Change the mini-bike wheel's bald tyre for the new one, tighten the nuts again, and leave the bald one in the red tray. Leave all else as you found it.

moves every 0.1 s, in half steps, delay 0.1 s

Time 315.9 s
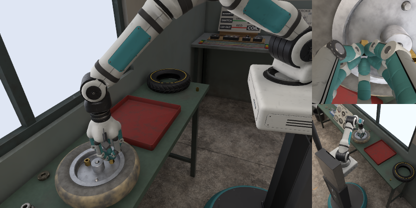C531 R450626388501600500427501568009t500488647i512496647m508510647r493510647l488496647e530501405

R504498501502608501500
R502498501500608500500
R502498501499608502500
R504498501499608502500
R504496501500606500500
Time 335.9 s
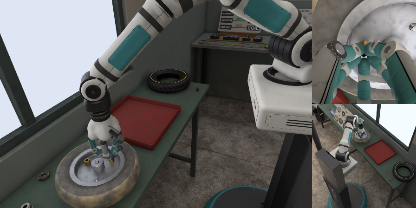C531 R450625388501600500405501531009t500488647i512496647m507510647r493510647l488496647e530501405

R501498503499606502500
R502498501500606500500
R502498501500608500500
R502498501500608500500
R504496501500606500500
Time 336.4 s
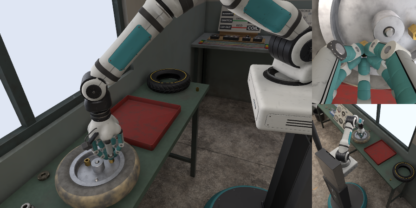C531 R451625388500600499474501597009t500488647i512496647m507510647r493510647l488496647e530501405

R504496501502606501500
R502498501502608501500
R502498501500608500500
R501498503500608500500
R503498503500588500500
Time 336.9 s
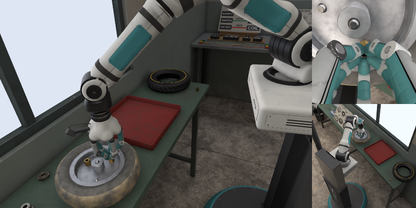C531 R451625388500600500567500574009t500488647i512496647m507510647r493510647l488496647e531501405

R504498501499546502500
hold
hold
R502506501
R502514501500492500500
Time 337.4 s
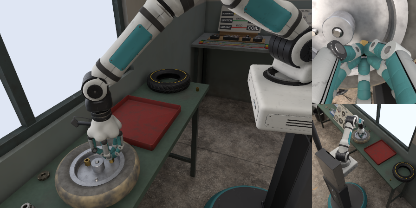C531 R451625388500600500591501542009t500488647i512496647m507510647r493510647l488496647e531500405

R502512501501456498500
R502508501501416498500m500499500
R502508501500396500500
R504508501500392500500r501499499
R504508501500390500500
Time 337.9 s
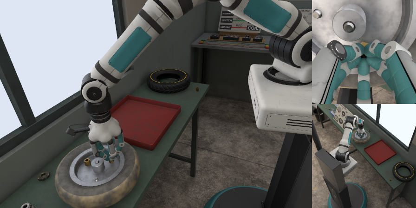C531 R450626388500600500559500581009t500488647i511497646m506511646r492510647l488496647e530502405

R504508501498390499500
R504508501498390499500t500500499m502499501r502500499
R504508501500392500500l501501499
R504508501500392500500t500501499m502499501
R504508500501390498500m503499501r503499499l502501499
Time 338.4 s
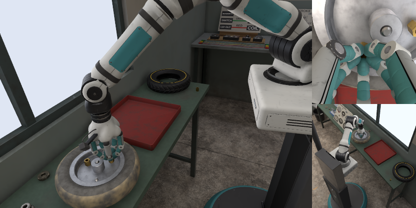C531 R450626388499600500465500593009t500487647i511496646m506510646r492510647l488496647e530501405

R504508501499390497500t500501500
R504508501499390497500i500500501l502502499
R504508501500392500500m503499501r503499499
R504508501500392500500i500500501r503500499
R506508502500390500500
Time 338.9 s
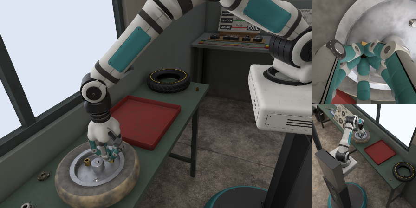C531 R450626388500600500402500521009t500487647i511496647m507510647r492510647l488495647e530502405

R506508502500390500500m500500499
R504508501500392500500m499500499
R504508501501392498500l502502499
R504508501501390498500t500502500
R504508501500390500500i500499500r501499500l502503500
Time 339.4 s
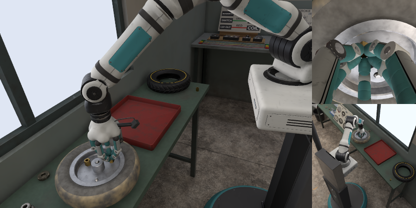C531 R450626387500600500429500430009t500487647i512497647m508511647r494510646l488496646e530502405

R503508503500392500500
R503510503500392500500t500501499
R504510501500390500500t500501499
R504510501500390500500r500498500l501502499
R504510501500392500500t500500499r499498500
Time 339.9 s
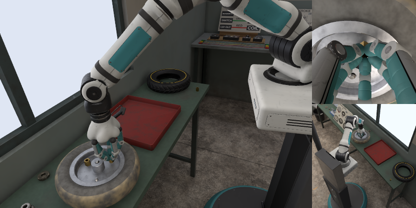C531 R450626388500600500520500402009t500488647i512497647m509511647r495510646l490497647e530502405

R504510501500392500500t500500499l500502499
R506510502500390500500t500499500m498499499
R506510502500390500500t500500501i498498499m498498499r498498500
R503508503500392500500m498498499l500501500
R503502503500418500500t500501500m498498499
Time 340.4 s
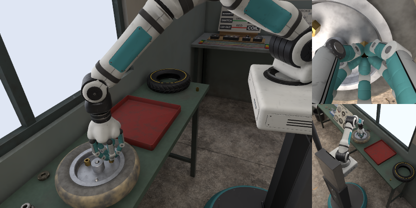C531 R450626387500600500593500463009t500487647i512497647m508511647r494510646l489497646e530501405

R504492501500460500500m498498499r499499500
R504488501m498498499l501500500
Ri499501500m499499500
Ri500501500r501500500l501500500
hold
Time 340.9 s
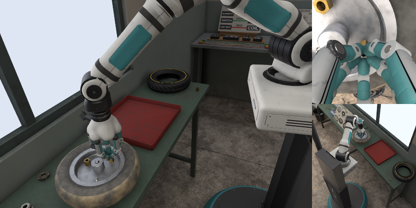C531 R450625388500600500600500500008t500487647i512495647m507510647r492509647l488496647e531500405

hold
R501498503500524500500t500497500i503499500m502503500r498503500l497499500
R502498501500562500500t500494499i506498499m504505499r496505499l494498499
R502500501500586500500i505498500
R502500501500592500500t500496500
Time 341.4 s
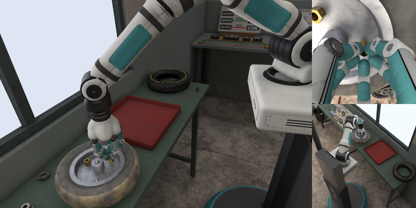C531 R450624388500600500596500471016t500484646i515495646m509513647r491513646l485495647e531500405

R504500501500592500500
R504500501500592500500
R502500501500592500500
R502498501500592500500
R502502501500570500500
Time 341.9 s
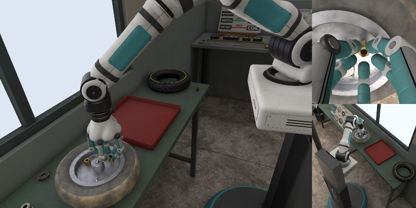C531 R450625387500600500541500409021t500481647i517494647m511515646r489515646l482494646e530501405

R503508503500532500500
R503510503500508500500
R502510501
R502508501
R502506501
